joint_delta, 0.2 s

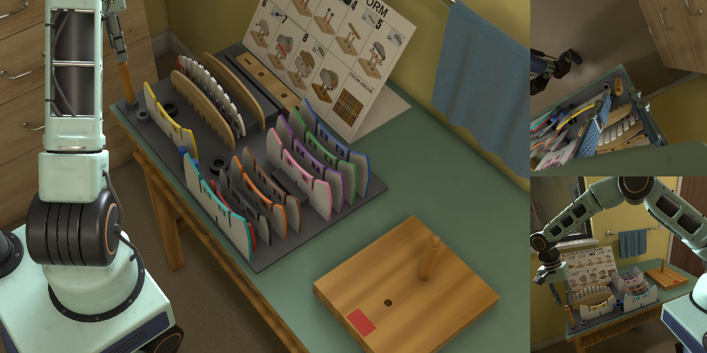R joints -50 45 13 76 -11 60 80, 343 507 195, 0 0 -100, 27 96 0, 38. Torso joints 378. Base. Camera -65 -584 1195, 36 49 -80, 80 -60 -1

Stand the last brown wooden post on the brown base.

R499512497510498479501500
